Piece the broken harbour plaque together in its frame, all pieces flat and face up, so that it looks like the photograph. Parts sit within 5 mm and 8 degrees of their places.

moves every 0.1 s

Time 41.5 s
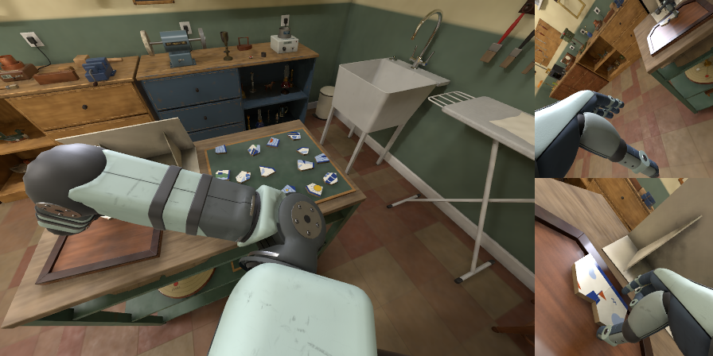C551 R378636328497600509461490592038t512504605i512574605m506536562r492534555e441545286 L384574165500600500570500428080t513510603i518411604m503410605r489410602e452547118 E425550

R501489500499500500500
R507481503498499499500
R518475509498497499500
R532478516498495499500
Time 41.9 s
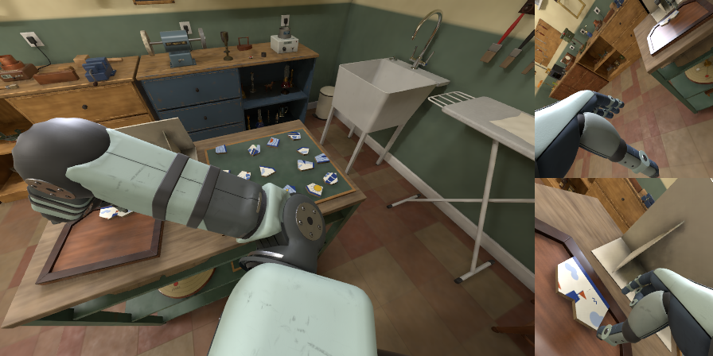C551 R383626331497600507458493590038t512505605i512574605m506536562r492534555e446537288 L384574165500600500570500428080t513510603i518411604m503410605r489410602e452547118 E425550

R546487523499492499500
R555496528499491499500
R558500530499491499500
R558501531499490499500t500499500i500501500
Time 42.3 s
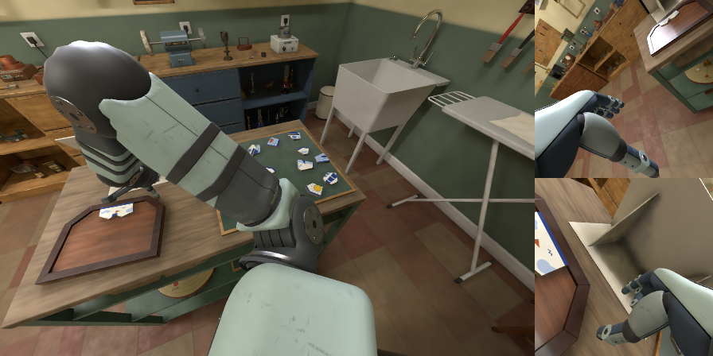C551 R403624341498600505448494585038t512505605i512574605m506536562r492534555e458523298 L384574165500600500570500428080t513510603i518411604m503410605r489410602e452547118 E425550

R557501532499490499500
R557502533499490499500
R557502534499490499500
R556501535499490499500
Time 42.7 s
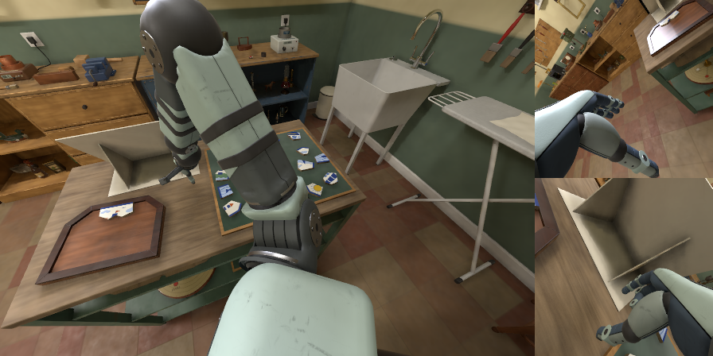C551 R431624357499600503434496575039t512504605i512575605m506536562r492534555e476517315 L384574165500600500570500428080t513510603i518411604m503410605r489410602e452547118 E425550

R555502535499490499500e550498535
R554503536500490499500e537501523
R553502537500490499500e519504514
R553501538499490499500t500499500i500501500e507508514
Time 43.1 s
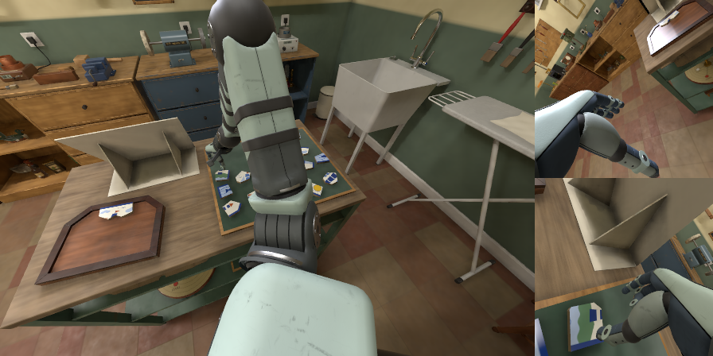C551 R454624373499600502424498565039t512504605i512575605m506536562r492534555e491517326 L384574165500600500570500428080t513510603i518411604m503410605r489410602e451547118 E425550

R553501539499490500500e501514518
R552501541500490500500e499521524
R551501541500490500500e511524528
R551501541499490500500
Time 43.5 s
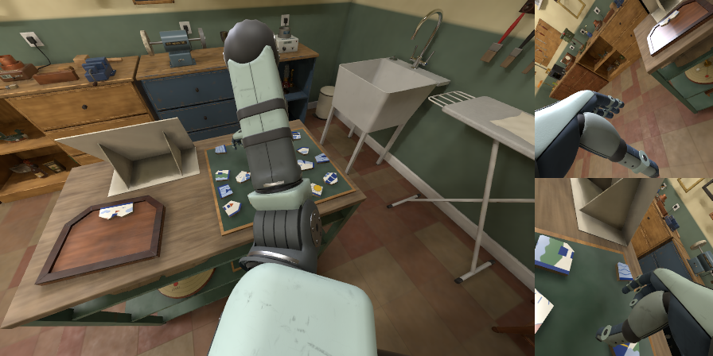C551 R477624391500600501415499552040t512503605i512575605m506536562r492534555e494525336 L384574165500600500570500428080t513510603i518411604m503410605r489410602e452547118 E425550

R550501542499490500500e535528530
R548501542500490500500t500499500i500501500e532535529
R545502541500491500500e533541527
R540504538500492500500e540544522
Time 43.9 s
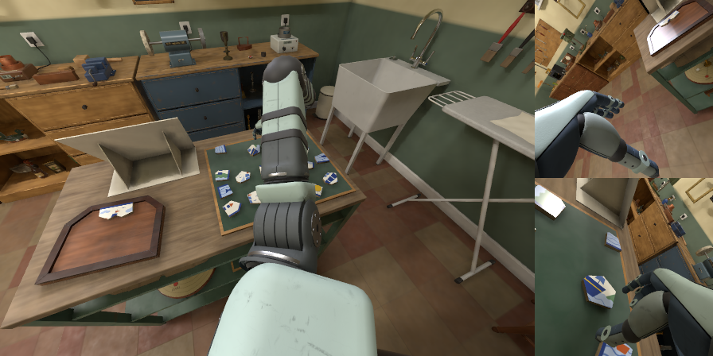C551 R495624407500600500409500540041t512502605i512576605m506536562r492534555e509540349 L384574165500600500570500428080t513510603i518411604m503410605r489410602e451547118 E425550

R533507531500493500500
R527510525500495500500
R517513517501497500500
R508515509e512530504
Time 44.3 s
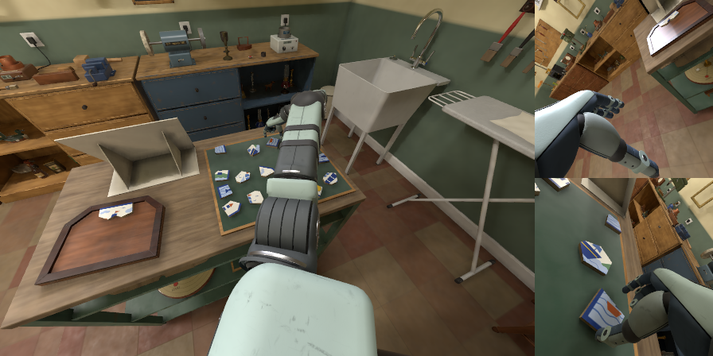C551 R507629418500600499405500532042t512502605i512576605m506536562r492534555e525560354 L384574165500600500570500428080t513510603i518411604m503410605r489410602e451547118 E425550

R503509503
hold
hold
hold
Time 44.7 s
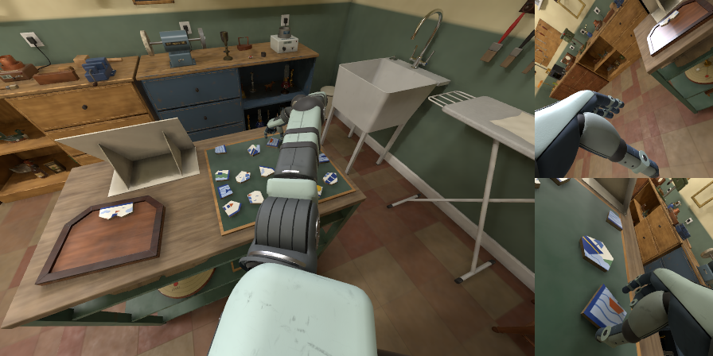C551 R508630418500600500405500533042t512502605i512576605m506536562r492534555e526564354 L384574165500600500570500428080t513510603i518411604m503410605r489410602e451547118 E425550

R500501500500499500500
R500503501500500499500
R501506501
R501509501
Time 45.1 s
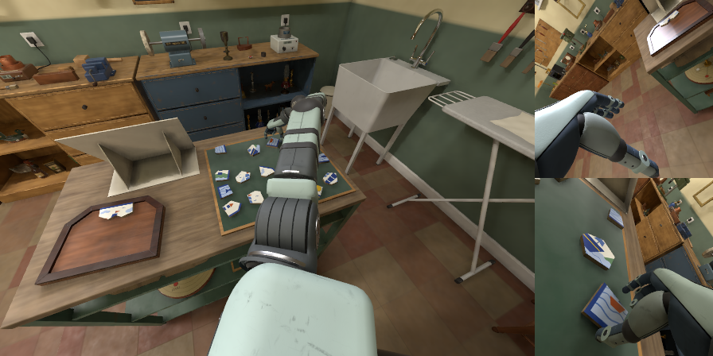C551 R508632419501600500405501533042t512502605i512576605m506536562r492534555e526564354 L384574165500600500570500428080t513510603i518411604m503410605r489410602e451547118 E425550

R501511500
R501510500t500502500i500499500
R500507500t500503500i500495500
R500504499t500499500i500499500
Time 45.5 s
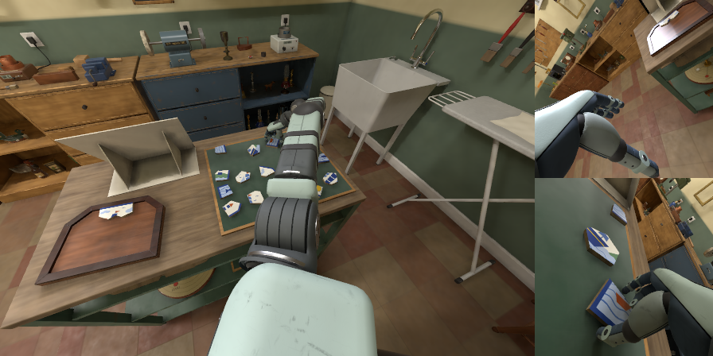C551 R508636419501600500405501533038t512504605i512573605m506536562r492534555e526567355 L384574165500600500570500428080t513510603i518411604m503410605r489410602e451547118 E425550

Rt500501500
Rt500500499
Rt500501500
Rt500501500i500496500
Rt500504500i500495500
Ri500495500
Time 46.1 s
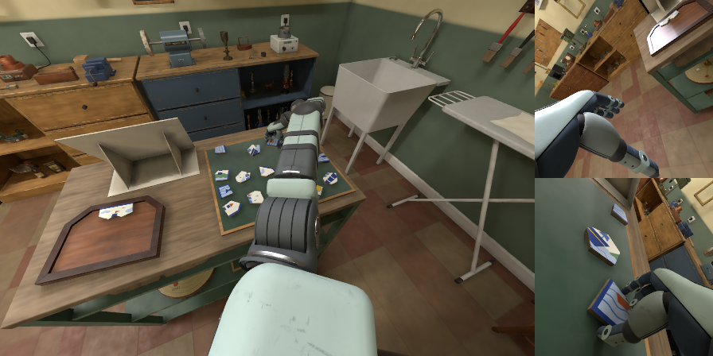C551 R508636419501600500405501533036t512505604i512572605m506536562r492534555e526567355 L384574165500600500570500428080t513510603i518411604m503410605r489410602e451547118 E425550

Rt500504500i500495500
Rt500504500i500495500
Rt500504500
Rt501500500i500499500
Rt501504500i501495500
Rt500509499i501490499m500500498r500500498
Rt500512499i501488499m500500497
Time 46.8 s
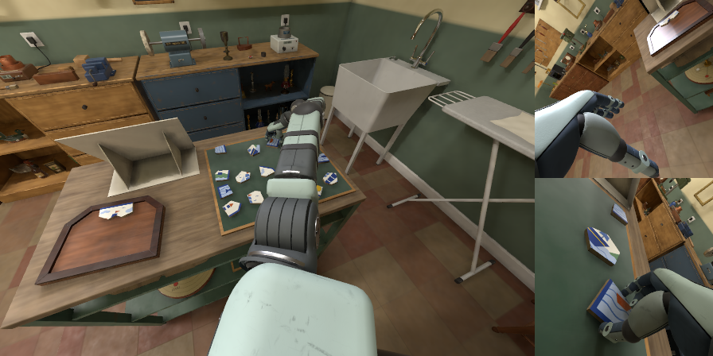C551 R508636419501600500405501533030t513509604i512567605m506536561r492534554e526567355 L384574165500600500570500428080t513510603i518411604m503410605r489410602e451547118 E425550

Rr500500497
Rt500513499i501487498m500500497
Rm500500497r500500498
Rt501513499r500500498
Rm500500497r500500498
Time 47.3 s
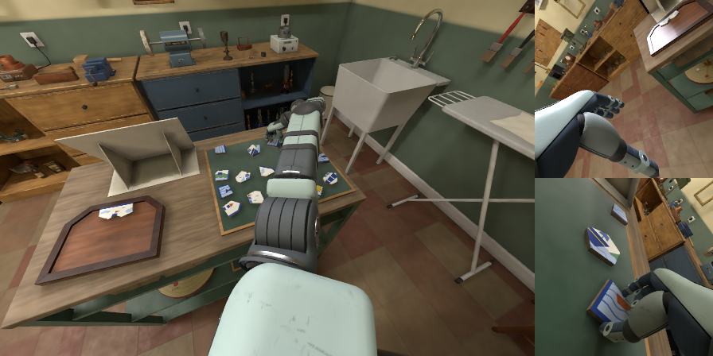C551 R508636419501600500405501533029t512510604i512566605m506536556r492534551e526567355 L384574165500600500570500428080t513510603i518411604m503410605r489410602e451547118 E425550

hold
Rm500500498r500500498
R500501499
Rm500501498r500501498
R500501499
